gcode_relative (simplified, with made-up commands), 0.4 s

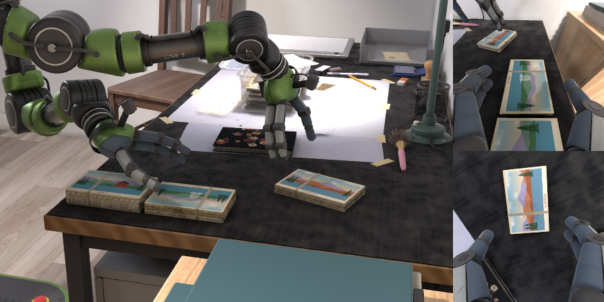R 854 -5 93, 29 -11 -95, -34 -94 0, 115, tips 0 -67 146, 12 66 147, -12 66 147. L 639 -149 75, 91 -1 -42, -5 -100 -7, 116, tips 0 67 145, 12 -66 147, -12 -66 147. Camera 1020 -1194 544, -23 90 -37, 97 25 0

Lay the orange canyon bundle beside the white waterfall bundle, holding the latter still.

T1 G91 G1 X-1.0 Y0.0 Z-27.9 A0.0 B0.0 C0.0 S115.5
T2 G91 G1 X-0.1 Y0.4 Z-28.5 A0.0 B0.0 C0.0 S115.9
